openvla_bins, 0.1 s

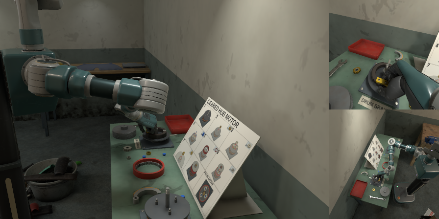R -82 99 1327, -9 69 72, 98 -6 18, 11, tips 15 28 124, 16 64 125, 6 44 75, -10 40 66, -21 39 60. Base. Camera 585, 1 -95 -32

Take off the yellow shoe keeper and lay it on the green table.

128 128 128 128 128 128 13 128 128 128 128 128 128 128 128 128 128 128 128 128 128 128 128 128 128
